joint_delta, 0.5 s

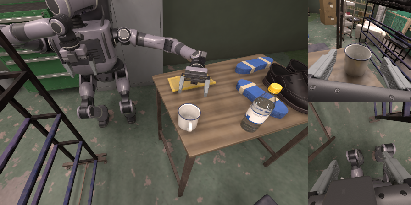R joints 118 -4 -89 69 -63 98 -105, 399 60 872, 0 0 -100, 0 -100 0, 94. L joints 36 74 -23 72 135 -41 118, 579 530 833, 90 -40 -19, -40 -91 0, 94. Torso joints 110. Camera 1018 329 1238, -70 6 -71, 13 99 -5

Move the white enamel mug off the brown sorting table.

R501500500499500501500500 L537449457460486509471501
